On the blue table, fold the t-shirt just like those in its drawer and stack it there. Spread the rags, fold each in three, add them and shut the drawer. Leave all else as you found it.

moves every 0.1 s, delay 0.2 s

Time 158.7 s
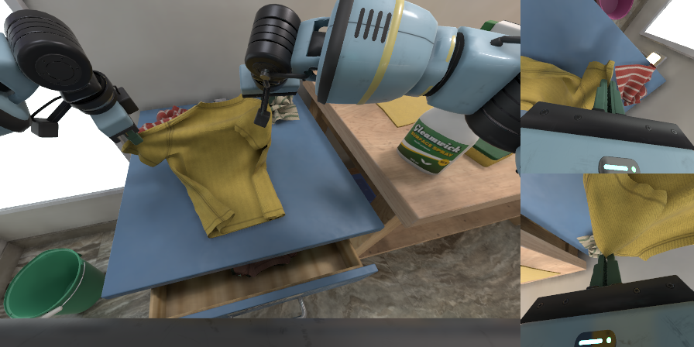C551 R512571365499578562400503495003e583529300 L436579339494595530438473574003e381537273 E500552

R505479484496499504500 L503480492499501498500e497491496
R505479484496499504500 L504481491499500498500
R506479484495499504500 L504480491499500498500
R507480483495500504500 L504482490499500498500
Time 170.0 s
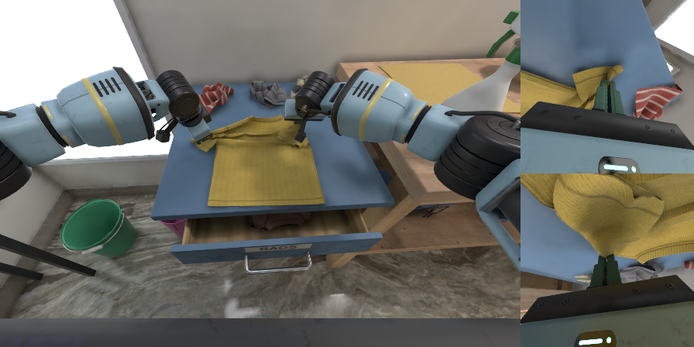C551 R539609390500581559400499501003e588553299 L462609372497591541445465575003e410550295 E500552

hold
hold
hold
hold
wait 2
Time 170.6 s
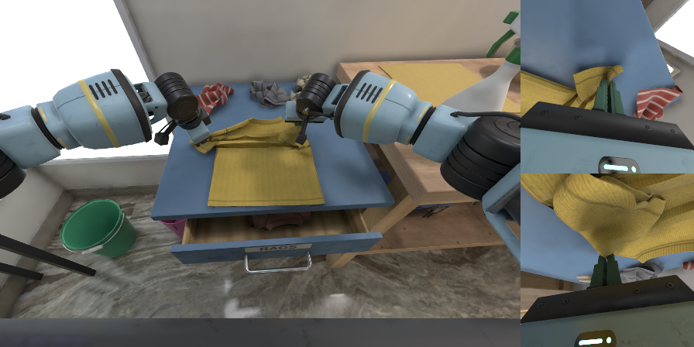C551 R539609389500581559400499501003e589553299 L462609370497591541445465576003e409550294 E500552

R501493500 L500495500
R501484499500501500500 L501489500
R501474497500501501500 L501483499499499500500
R501469495500501502500 L500480497
R502467494499501503500 L501478496499500500500
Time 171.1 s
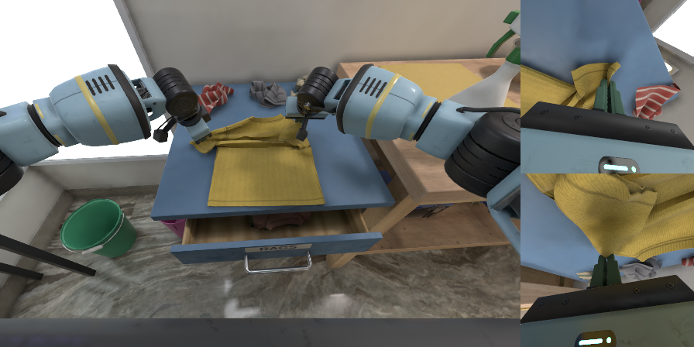C551 R539604388500581559400499502003e590551299 L463606370497591540445465576003e409549294 E500552

R501470492499501503500 L501478496498500500500
R502471490498501502500e509482498 L501478494e499486500
R501472488497501502500 L502479491498500500500
R502472484497501502500 L501479487498500500500
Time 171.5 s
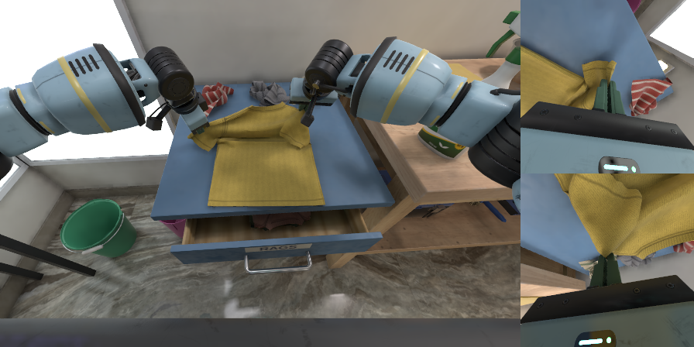C551 R540591385498581558400495503003e594545298 L463597369498592538444467576003e409545294 E500552

R501474481496500503500 L501479485497500499500
R502474479496500503500 L501479483
R502475477496500502500 L501479482498500500500
R502475476497500502500 L502479480497500500500
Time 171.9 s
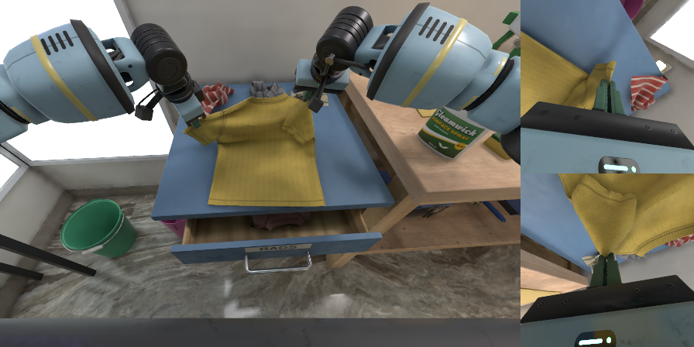C551 R540578377494584553401491505003e600537296 L464586362498594535444470577003e406539293 E500552

R501476475497500503500 L502479479497500499500
R502476475496501503500 L501479478498500499500e491488494
R502476474496500502500 L500479478498500499500e493487495
R502475474497500502500 L501478479497500500500e494488495
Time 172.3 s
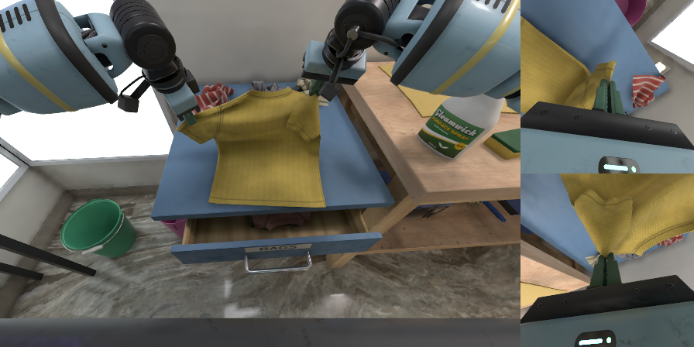C551 R541569367492586550401487505003e605534294 L464579354499595533444473578003e403536291 E500552

R502476475496500503500 L501479479497500500500e495489496
R502475476495500503500 L502477480497500498500
R502476476493499503500 L501478480497501497500
R501473477493499503500 L501475480497501497500
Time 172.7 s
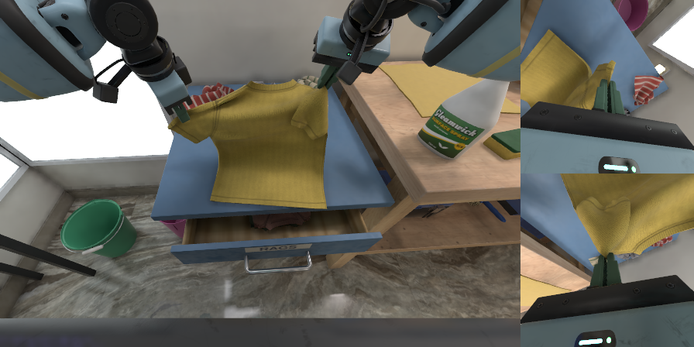C551 R542558357488588546402484506003e610529291 L465569345500596530444476579003e400531289 E500552

R502473477492499503500 L501475480497500497500
R502472477492499503500 L502474480497500497500
R502473476492498504500 L501474479497500497500
R502474476492498504500 L501474479497501497500
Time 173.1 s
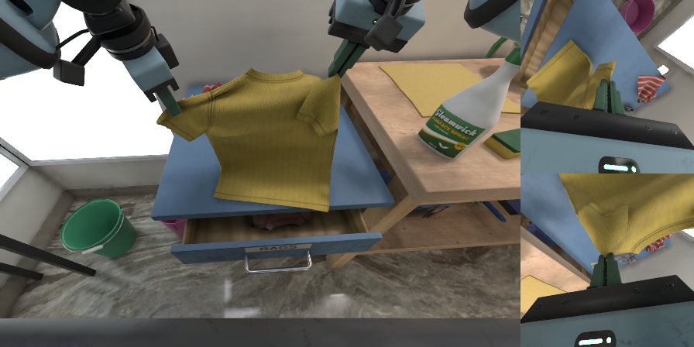C551 R542545345483592535402479507003e612523288 L465557335506597525443482580003e397526286 E500552

R503475476492499503500 L502475479497501497500e495487493
R502476475492499503500 L502477478496500497500
R502478474492499503500 L502479477496500497500
R502482473492498503500 L501483476497501497500
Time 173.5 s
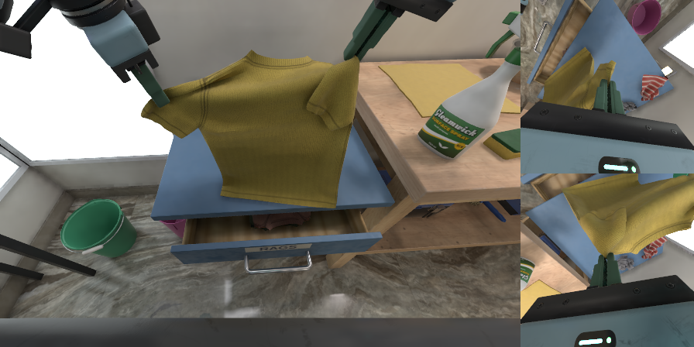C551 R543536336478594525403475507003e613520286 L466548327510597522443487581003e396523284 E500552

R502485472493498503500e507492492 L501486475497501497500
R502489470493499502500 L502489474496500497500
R503491468492499500500 L502491472495500498500
R503492467492499499500 L502493470495501498500
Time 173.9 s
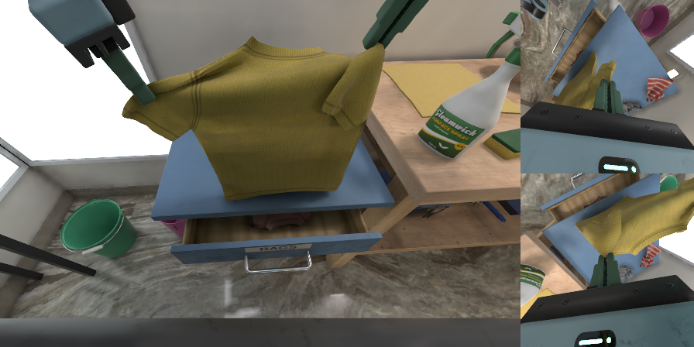C551 R544528324473595514404472508003e615516284 L467541317514597517444494582003e394520281 E500552

R502494467492499499500 L502494470495501497500
R502496472494499499500 L502496475496500498500e494495493
R502498480496499499500 L501498483497500499500
R501499490497500499500 L500499491
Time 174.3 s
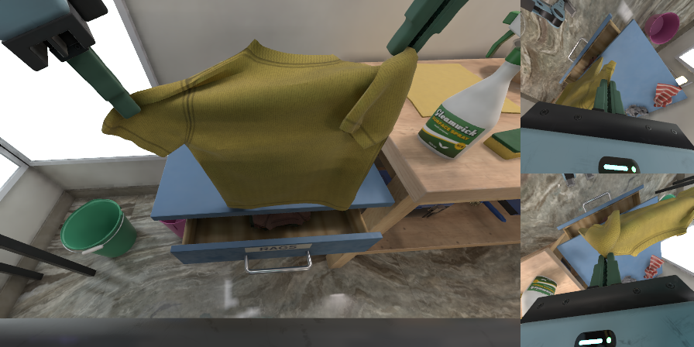C551 R545525310474596503404473510003e618515281 L468538304518598511444501583003e392519279 E500552

hold
L500501500499500500500
hold
hold
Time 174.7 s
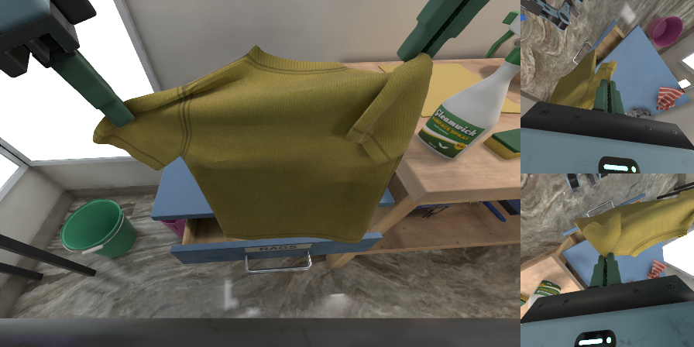C551 R545525306474597500404475511003e618514281 L468538301519598509444503583003e391517278 E500552

hold
hold
R500508500 L500507500
R500516500501500500500 L500515501501500501500
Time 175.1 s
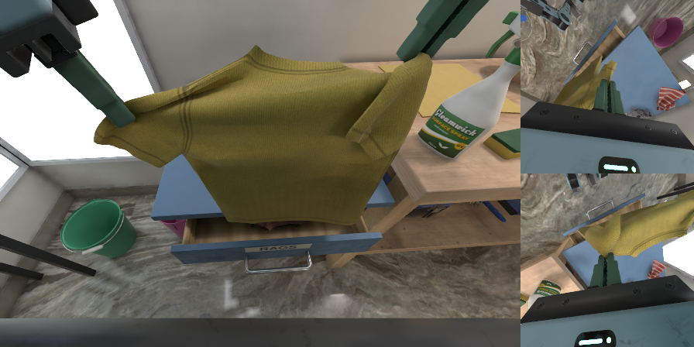C551 R545525306474597500404475511003e618514281 L468538301519598509444503583003e391517278 E500552

R501523502502500500500 L500523501502500501500
R501525503503500500500e509511497 L500526502503500501500
R500525508505501499500e508509497 L499525506503499502500
R499523514508501499500 L498522511503499502500
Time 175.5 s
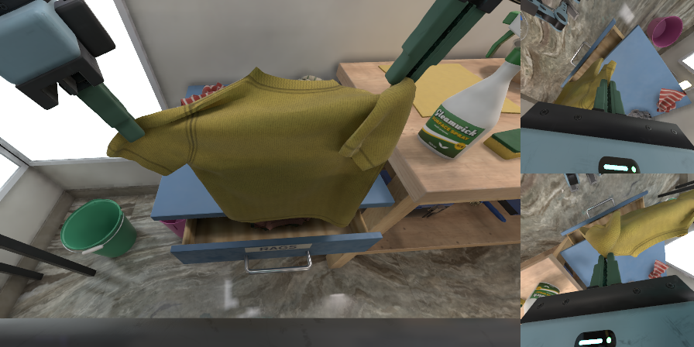C551 R545532307474597502404474510003e620517281 L468545301517598511444501583003e390520278 E500552

R498521521510501499500 L498520517503500502500
R498519527511501498500 L498518522504500502500
R498518530511502498500 L498518525504499503500
R498517530510502498500 L498518525503499503500
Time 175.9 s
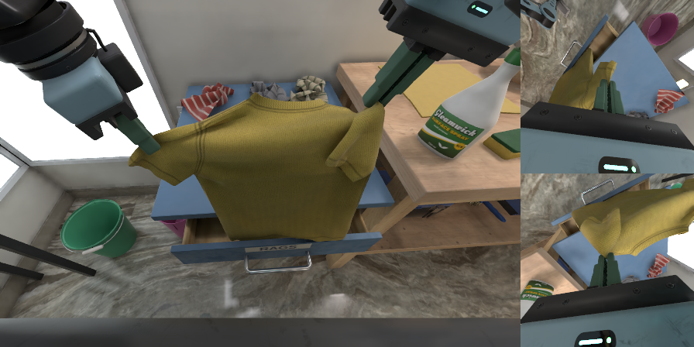C551 R545543316477596516403475508003e622523281 L467555308514598516444495583003e389526279 E500552

R498518528508501498500 L498518523503499503500
R499519525507501497500 L498519521503500503500
R499520524506501497500 L499519520503500503500
R498520523505501497500e495505505 L499519520502500503500e504505504
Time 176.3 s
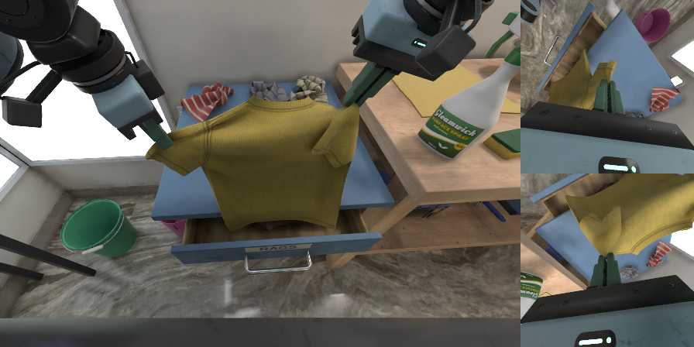C551 R544551327480594528403477507003e621527283 L467563318510597520443489582003e391530282 E500552

R498521523504501497500 L498519520502499503500
R499519523505501497500 L498519520503499503500
R499520523505501497500 L498519520503499503500
R499520523505501497500 L499519520503500503500
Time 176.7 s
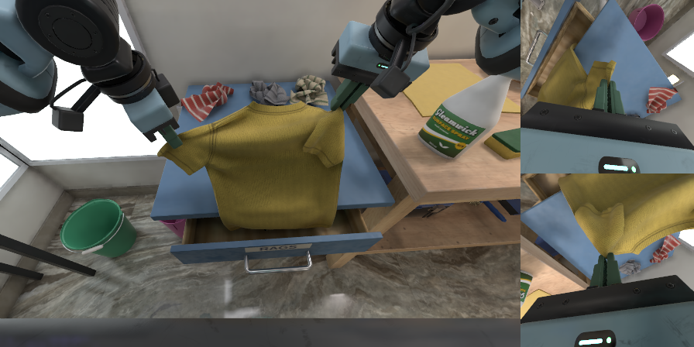C551 R543558336484593534402481507003e619528285 L466570326506597523443485581003e393531284 E500552

R498520522505501497500 L498519520502500503500
R498520522505501497500 L498519520502499503500
R499520523504501497500 L498519519503499503500
R499520523504501497500 L499518519503500502500
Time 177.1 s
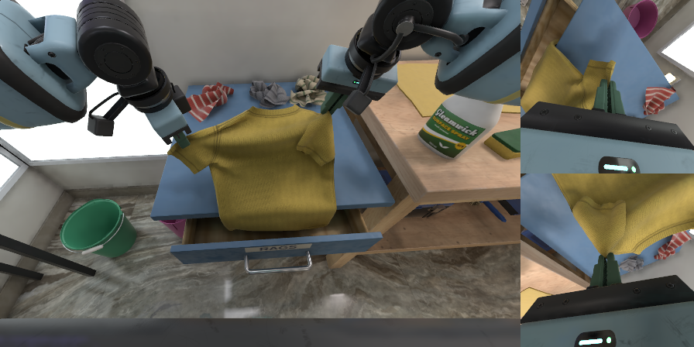C551 R542568347489590541401485507003e615533288 L465579335501597526444479580003e396536287 E500552

R499519523505501497500 L498517520502500502500
R498520523505500497500 L498517520502500502500e506504504
R499519523504500498500 L498517519503500501500
R499520522503499498500 L498517519503500500500
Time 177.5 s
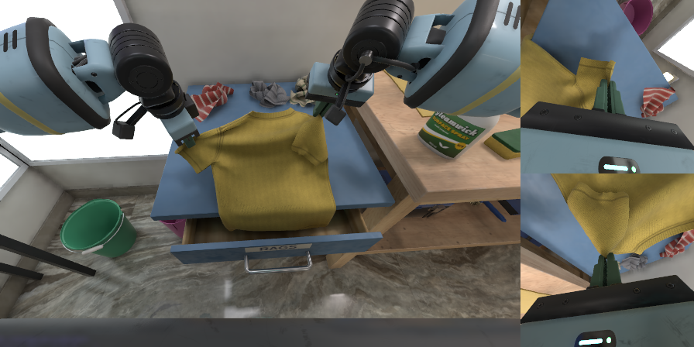C551 R542577357493588547401489507003e611537291 L465587344498596529444475579003e399539289 E500552

R499520523504499497500 L498517519502500500500
R498519523504499497500 L498516520502500501500
R498519523504500497500 L498516519503499501500
R499519523504500497500 L498515519503499500500
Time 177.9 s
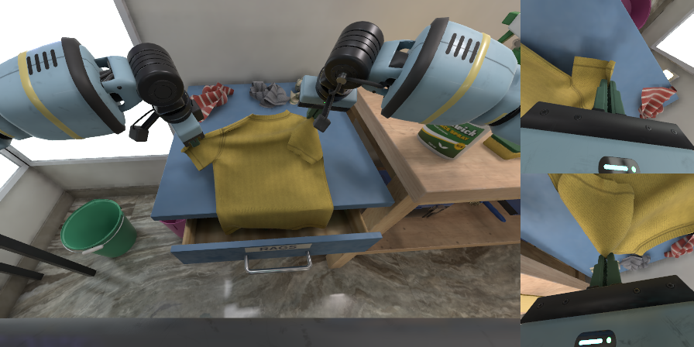C551 R541586367496586551400492505003e606541294 L464595352498595532445472579003e402543291 E500552

R499520522503499497500 L498514518502500500500
R499520522503499498500 L499514518502500500500
R499521522503499498500 L499513518503500500500
R499521521503499497500 L499513518504500500500
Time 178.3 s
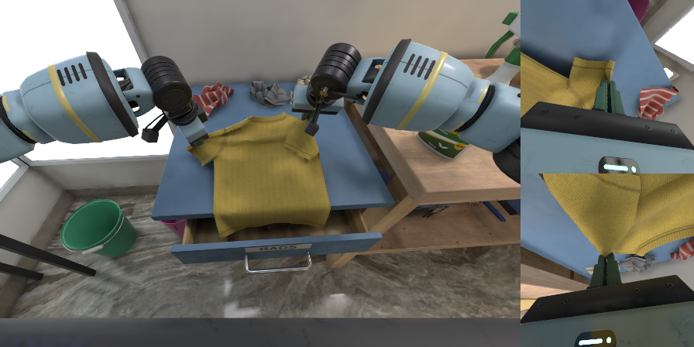C551 R540594377498584555400496504003e600546297 L464601360497594535444470577003e405546293 E500552

R498521520503499497500 L500512518504500501500
R499521519502499498500 L500511517503500501500e509503504
R500517516502499499500 L500508513502500500500
R500512510 L500505509502500500500
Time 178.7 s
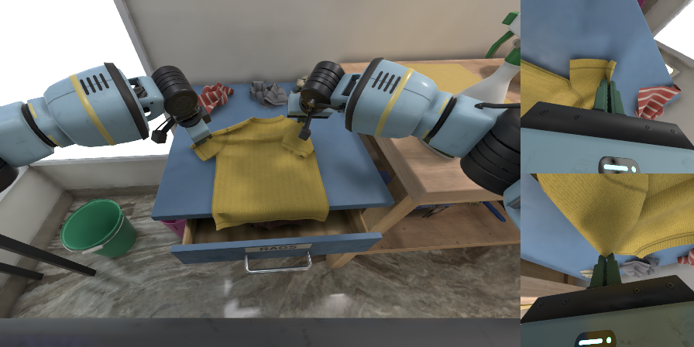C551 R539602385500582558400499502003e594549298 L463606367497592539445466576003e408549294 E500552

R500505505501500499500 L500502504
hold
hold
hold
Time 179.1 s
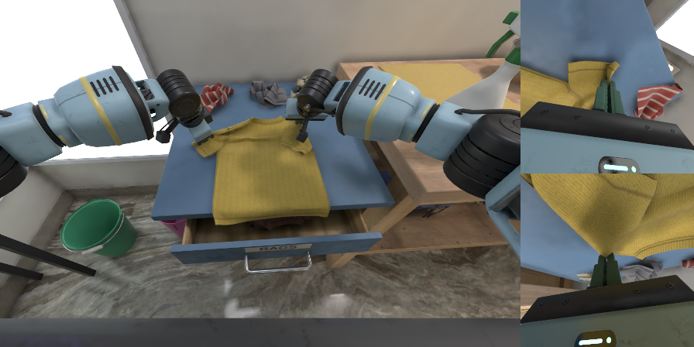C551 R539607388501581559400500502003e590552299 L464607370497591540445465576003e410550295 E500552

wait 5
R499500501 L499500501
R497501502 L498500502
R495502503 L497500502
R495503503 L496501503
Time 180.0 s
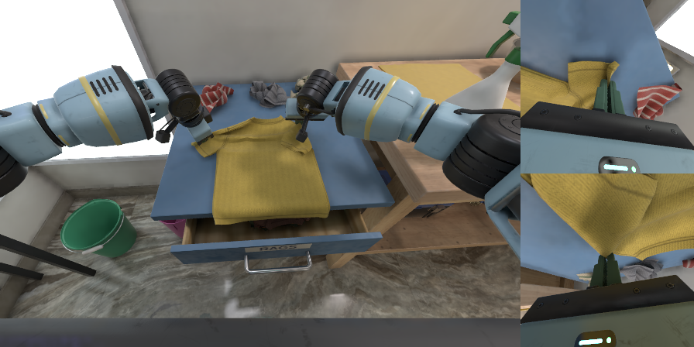C551 R539607389501581559400500502003e589552299 L463607371497591540445465576003e410549295 E500552

R495502503 L495501503
R495502503 L496500503
R496502503 L496500503
R497501502
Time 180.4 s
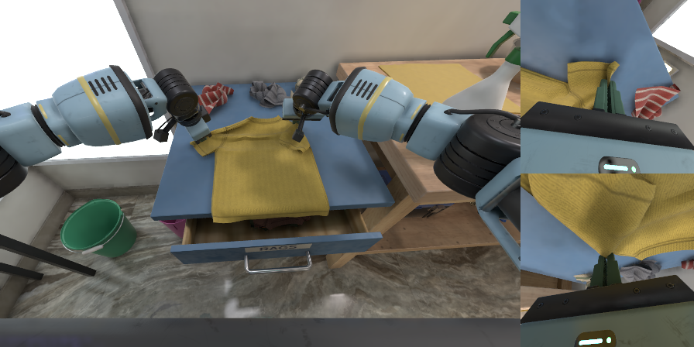C551 R537608390501581559400500502003e587553300 L462608372497591540445465576003e410550294 E500552

L499500501
R500500501
hold
hold
hold
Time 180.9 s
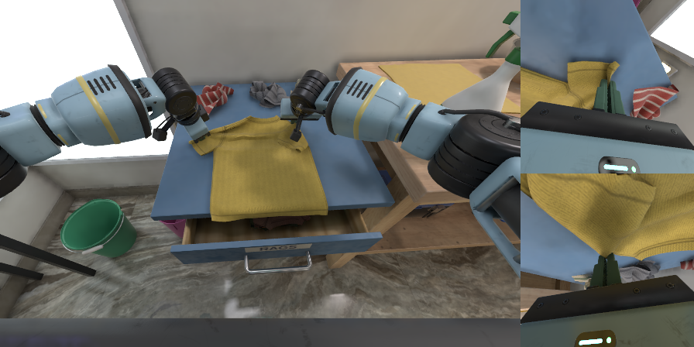C551 R536608391501581559400500502003e585553300 L461608373497591540445465576003e410550294 E500552

R500500500500500500519
hold
hold
hold
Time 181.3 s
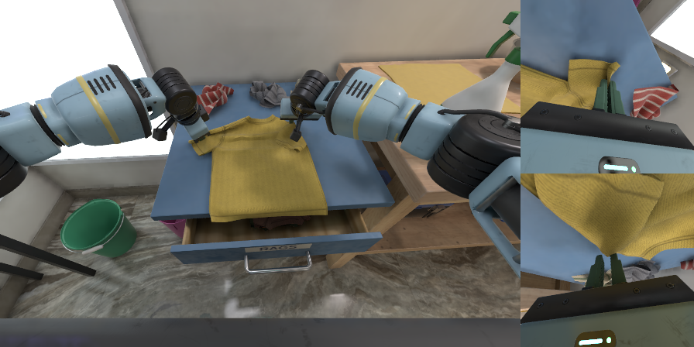C551 R536608391501581559400500502020e584553300 L461608373497591540445465576003e410550294 E500552

hold
hold
hold
R501494500
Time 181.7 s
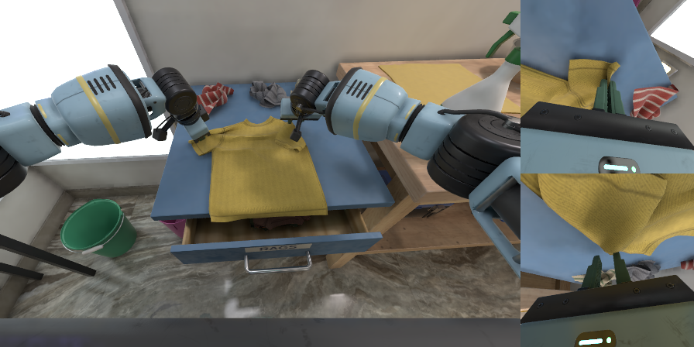C551 R536608391501581559400500502022e584553300 L461608373497591540445465575003e410550294 E500552

R501488500
R501482501
R501480501
R501481500
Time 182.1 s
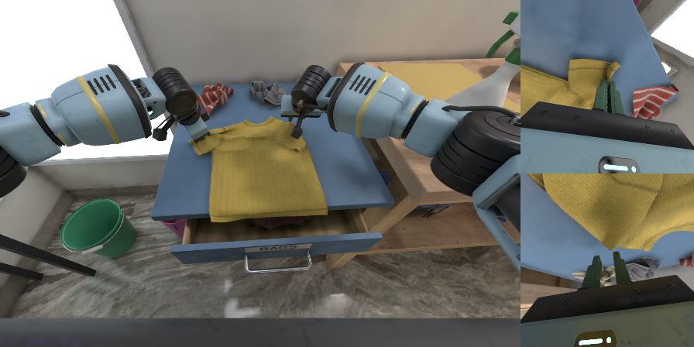C551 R536604391501581559400500502022e585551300 L461608373497591540445465575003e410550294 E500552

R500484499499501500504
R497486496497502500500
R494488492495502500507
R491491488495503500500
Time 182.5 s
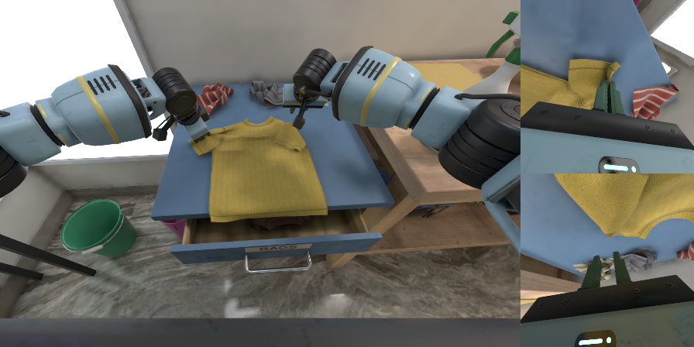C551 R536596390502582557400500503026e585547300 L461608373497591540445465575003e410550294 E500552

R489491485495503500503
R486492481495503500500
R485494480495503500500
R486497482496503501500
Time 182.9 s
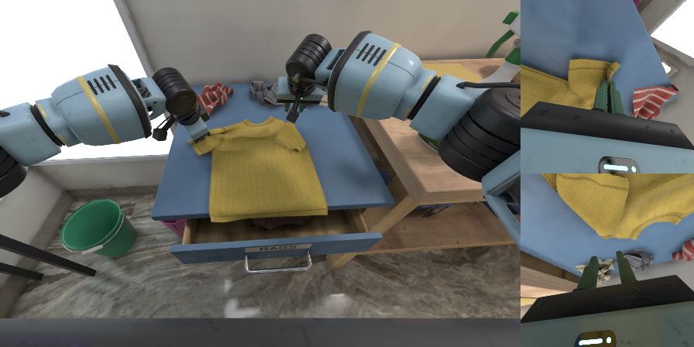C551 R532592384504586551400500507032e583544301 L461608373497591540445465576003e410550294 E500552

R490499487497502500500
R495500494498501500500
hold
R500500500
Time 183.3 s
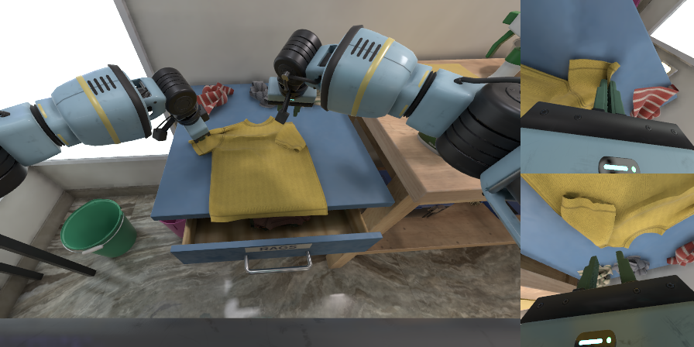C551 R527592378505588547401500510032e582543301 L461608373497591540445465575003e410550295 E500552

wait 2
R498502497500501500500
R495505495501502500500
R493508492501503500500
R492509491501505500500
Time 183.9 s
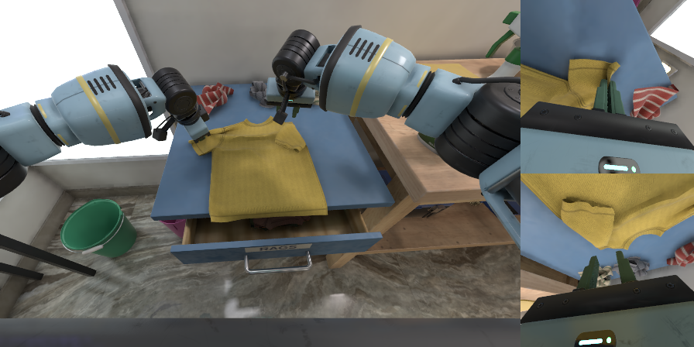C551 R526593377505588547401500512032e582543301 L461608373497591540445465576003e410550294 E500552

R492510491501505500500
R493511492501505499500
R494512494501505499500
R495512495501505500500
